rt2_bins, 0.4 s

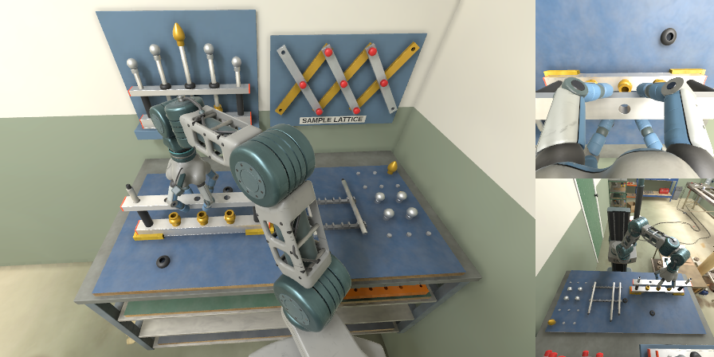R 502 330 167, 0 0 -100, 72 69 0, 58, tips 0 -38 156, 39 0 157, 0 39 157, -39 0 157. Base. Head -4 43. Camera 23 158 683, 73 -5 -68, -6 -100 0

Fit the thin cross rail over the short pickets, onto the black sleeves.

0 128 128 132 128 128 128 133 128 121 129 135 128 129 128 135 129 122 128 129 128 128 128 128 128
